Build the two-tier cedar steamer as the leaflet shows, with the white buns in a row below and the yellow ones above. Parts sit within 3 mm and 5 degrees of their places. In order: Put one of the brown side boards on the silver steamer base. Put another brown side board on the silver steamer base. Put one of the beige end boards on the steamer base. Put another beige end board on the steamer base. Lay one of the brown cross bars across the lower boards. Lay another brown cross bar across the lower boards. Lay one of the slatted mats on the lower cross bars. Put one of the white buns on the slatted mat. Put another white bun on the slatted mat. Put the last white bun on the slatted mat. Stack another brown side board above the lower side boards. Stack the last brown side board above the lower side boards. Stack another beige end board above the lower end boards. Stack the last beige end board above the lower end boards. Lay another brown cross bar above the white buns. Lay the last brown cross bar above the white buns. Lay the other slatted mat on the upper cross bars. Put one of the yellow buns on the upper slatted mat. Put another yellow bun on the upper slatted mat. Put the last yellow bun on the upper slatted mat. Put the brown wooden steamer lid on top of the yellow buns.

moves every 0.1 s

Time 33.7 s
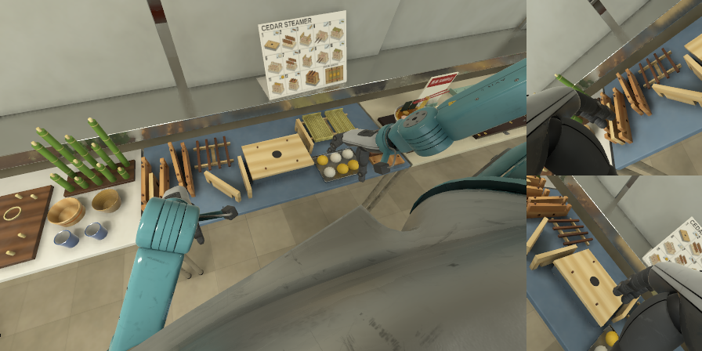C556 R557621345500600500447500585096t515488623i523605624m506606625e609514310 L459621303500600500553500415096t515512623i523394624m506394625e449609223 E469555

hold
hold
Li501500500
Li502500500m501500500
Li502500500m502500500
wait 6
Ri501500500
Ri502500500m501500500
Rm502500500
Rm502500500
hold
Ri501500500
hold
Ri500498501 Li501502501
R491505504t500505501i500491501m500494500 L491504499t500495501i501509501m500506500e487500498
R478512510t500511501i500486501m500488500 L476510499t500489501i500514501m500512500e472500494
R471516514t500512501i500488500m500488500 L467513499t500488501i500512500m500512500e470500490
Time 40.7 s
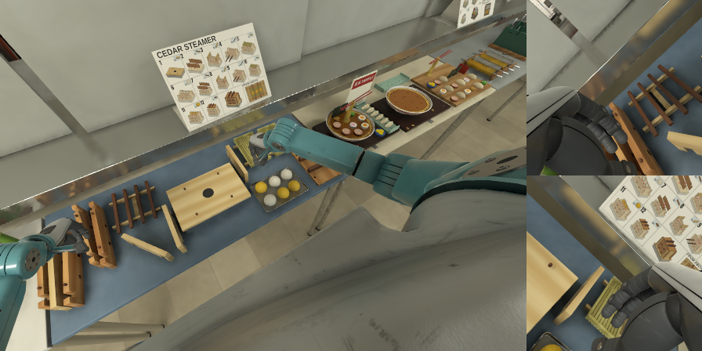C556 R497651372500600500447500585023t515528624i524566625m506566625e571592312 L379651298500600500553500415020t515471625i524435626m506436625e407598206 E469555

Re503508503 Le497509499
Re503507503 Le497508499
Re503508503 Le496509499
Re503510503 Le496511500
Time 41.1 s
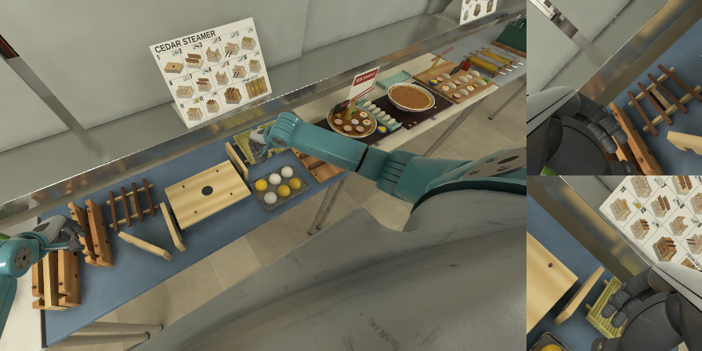C556 R497646372500600500447500585023t515528624i524566625m506566625e572591313 L379646297500600500553500415020t515471625i524435626m506436625e405597205 E469555

Re503511503 Le496512500
R500499500e503511504 Le495513500
Re503512505 Le495513500
Re503513505 Le495514501
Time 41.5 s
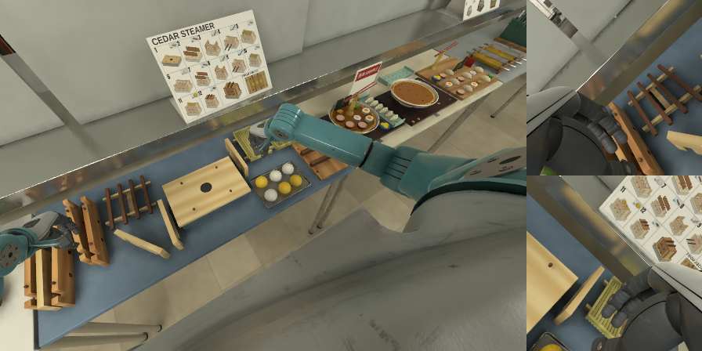C556 R498639371500600500447500585023t515528624i524566625m506566625e574589314 L379639297500600500553500415020t515471625i524435626m506436625e404596204 E469555

Re503514505 Le494515501
Re503514506 Le494516502
Re502514506 L500499501e494516502
Re502514506 Le493516503
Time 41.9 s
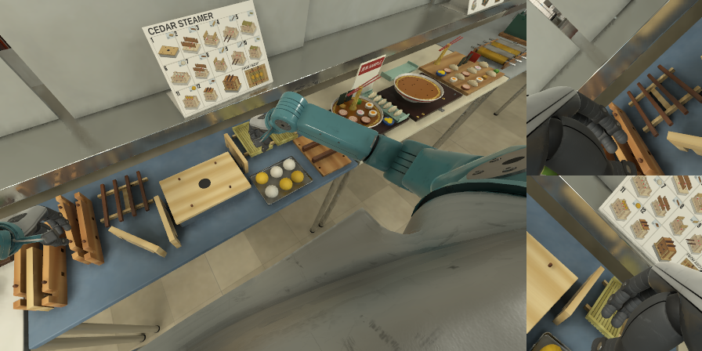C556 R498630370500600500447500585023t515528624i524566625m506566625e576587316 L380630296500600500553500415020t515471625i524435626m506436625e402594204 E469555

Re501515507 Le493516503
Re501515507 Le493517503
Re501515507 Le493517504
Re500515507 Le493517504
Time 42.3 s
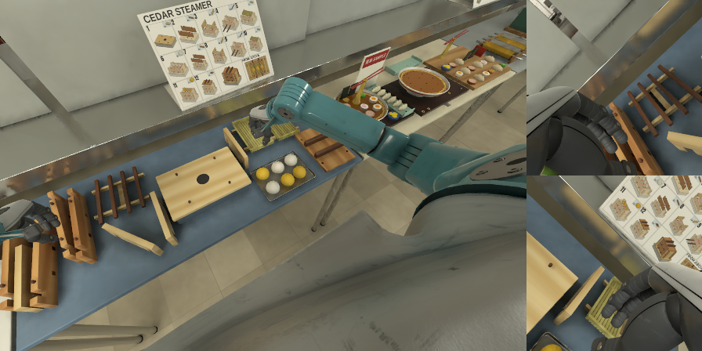C556 R499621369500600500447500585023t515528624i524566625m506566625e577584317 L380621295500600500553500415020t515471625i524435626m506436625e400592204 E469555

Re500515507 Le493516505
Re500515507 Le493516505
Re499515508 Le493516505
Re499515508 Le493516506
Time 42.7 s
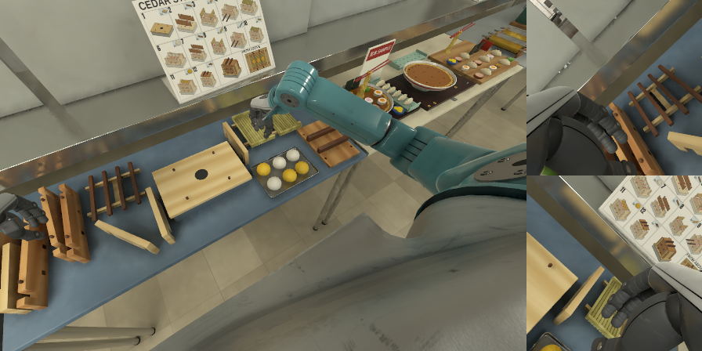C556 R500612368500600500447500585023t515528624i524566625m506566625e578582319 L381612293500600500553500415020t515471625i524435626m506436625e398590204 E469555

Re498515508 Le493515507
Re498514508 Le493515507
Re498514509 Le493515507
Re498514509 Le492515508
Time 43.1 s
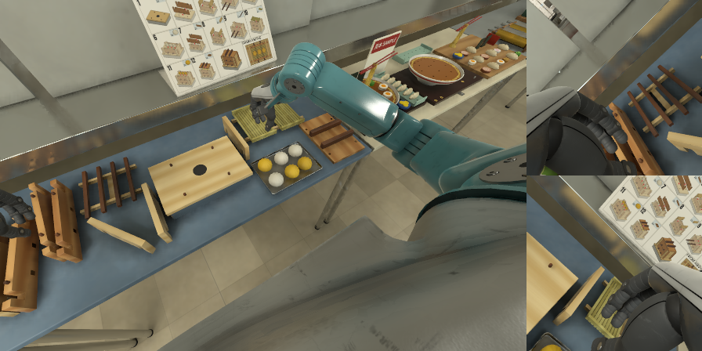C556 R501603366500600500447500585023t515528624i524566625m506566625e579579320 L382603292500600500553500415020t515471625i524435626m506436625e396588206 E469555

Re497515509 Le492515508
Re496515509 Le492515509
Re496514510 Le492515510
Re496514510 Le492515510
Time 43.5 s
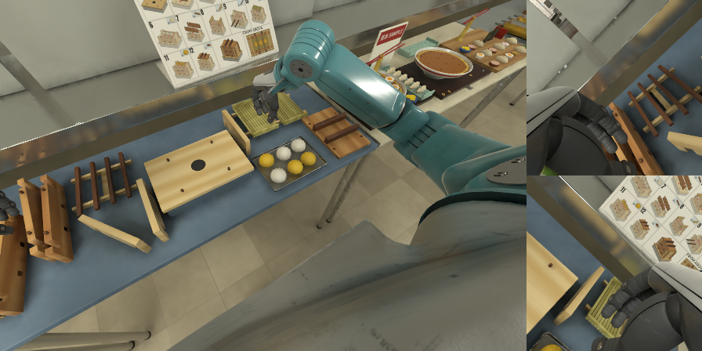C556 R502594364500600500447500585023t515528624i524566625m506566625e579576322 L384594289500600500553500415020t515471625i524435626m506436625e394585207 E469555

Re495514510 Le492514511
Re495514510 Le492514511
Re494514510 Le492514512
Re494514511 Le492514512
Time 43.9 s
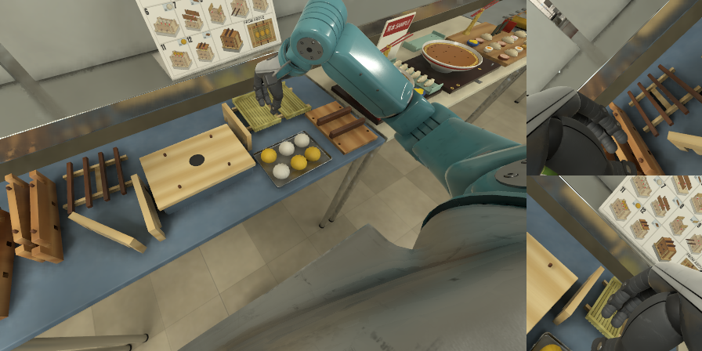C556 R504585361500600500447500585023t515528624i524566625m506566625e578573324 L385585287500600500553500415020t515471625i524435626m506436625e392582209 E469555

Re493514511 Le492513513
Re493513511 L500501500e492513513
Re493513511 Le493512513
R500501500e494511510 Le493510512
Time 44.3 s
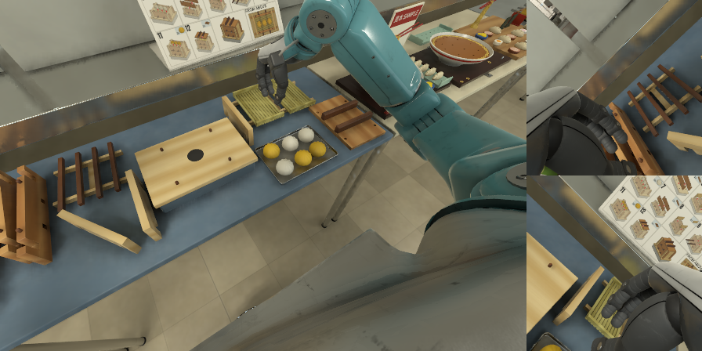C556 R506576358500600500447500585023t515528624i524566625m506566625e577570326 L387576284500600500553500415020t515471625i524435626m506436625e391578212 E469555

Re494509508 Le494508511
Re495508507 Le495507509
Re495507507 Le496506508
Re496506506 L500501500e495505506
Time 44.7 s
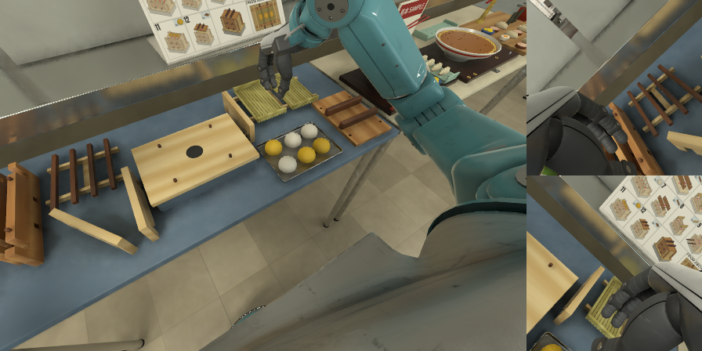C556 R507571356500600500447500585023t515528624i524566625m506566625e576568327 L388571282500600500553500415020t515471625i524435626m506436625e389576214 E469555

Re496506505 Le494502504
Re496505505 Le493500501
L500501500
Re498503503 Le495499500
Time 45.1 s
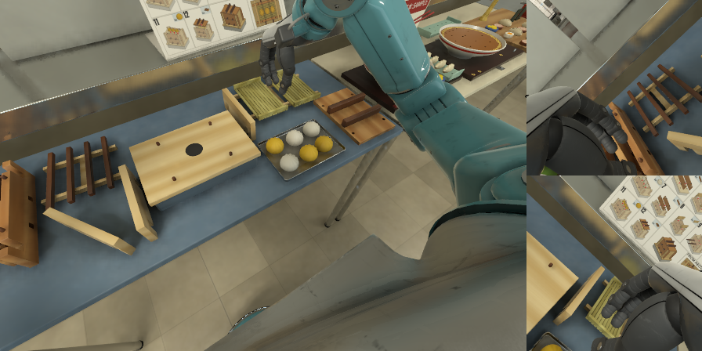C556 R508568355500600500447500585023t515528624i524566625m506566625e575567328 L389568281500600500553500415020t515471625i524435626m506436625e388573214 E469555

R500501500
hold
hold
hold
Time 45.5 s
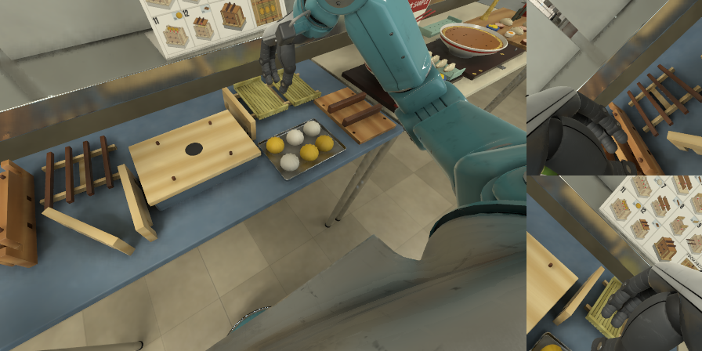C556 R508567355500600500447500585023t515528624i524566625m506566625e575567328 L389567280500600500553500415020t515471625i524435626m506436625e387572213 E469555

hold
hold
E512495
E539484
E569472
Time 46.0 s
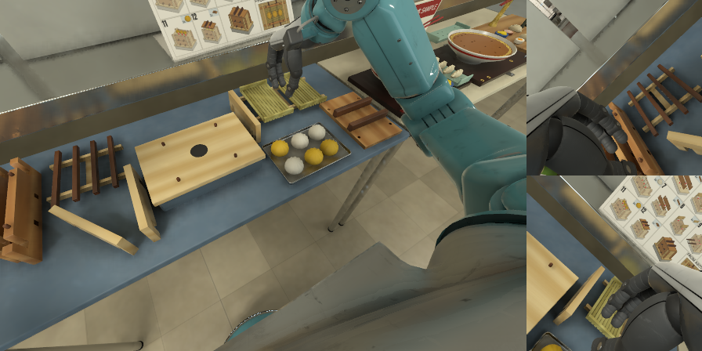C554 R514568354500600500452500587023t515528624i524566625m506566625e580567324 L392567286500600500549500413020t515471625i524435626m506436625e386573219 E472554

E588464
E586465
E562474
hold
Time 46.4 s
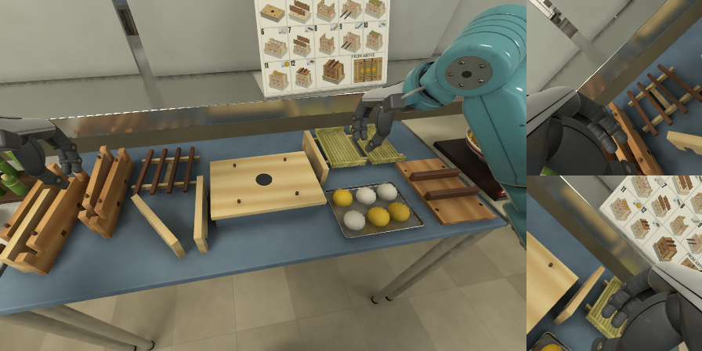C546 R556570340500600500485500599023t515528624i524566625m506566625e607570289 L418570319500600500515500401020t515471625i524435626m506436625e389575258 E492546

hold
hold
hold
hold
hold
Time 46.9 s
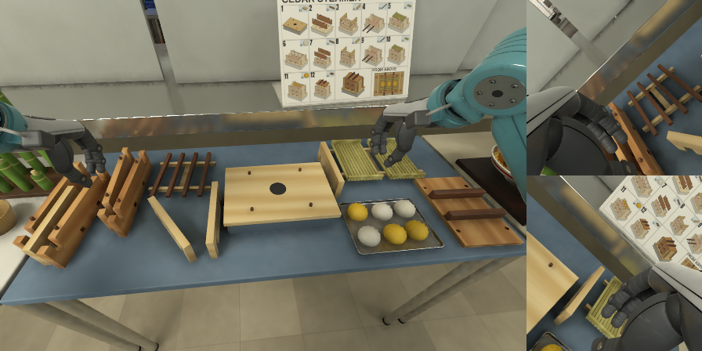C545 R561571337500600500489500599023t515528624i524566625m506566625e610570284 L422571322500600500511500401020t515471625i524435626m506436625e390576263 E495545

R504500505502494501500e510497493 L497504505500493500500e496496499
R508500509504486502500e519493485 L493509511500485500500e493492499
R512501512505480503500e521495480 L490513516500479500500e493489500
R514502513506476504500 L488515518500475500500e495488503
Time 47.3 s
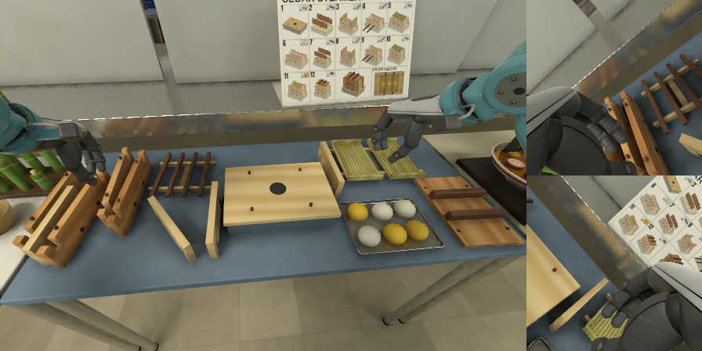C545 R564571341497600505468494594023t515528624i524566625m506566625e616568279 L419575327500600500534500406020t515471625i524435626m506436625e388573263 E495545

R516502512507475504500 L487516520500472500500e498487507
R516501510507474505500 L487517520500472500500e501488510
R517501507507474505500 L487517520501472500500e503488511
R517502505506474505500 L487517520501472501500e506489513
